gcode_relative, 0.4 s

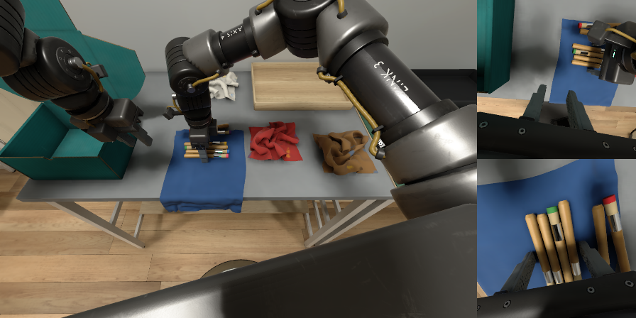R 521 -10 16, 0 0 -100, 98 -22 0, 73. L 471 138 154, 16 -20 -97, -30 -94 14, 34. Base. Head -14 55. Camera 120 -17 514, 56 -14 -82, -24 -97 0

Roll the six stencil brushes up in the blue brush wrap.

T1 G91 G1 X-0.8 Y0.4 Z-0.3 A0.0 B0.0 C0.0 S66.6
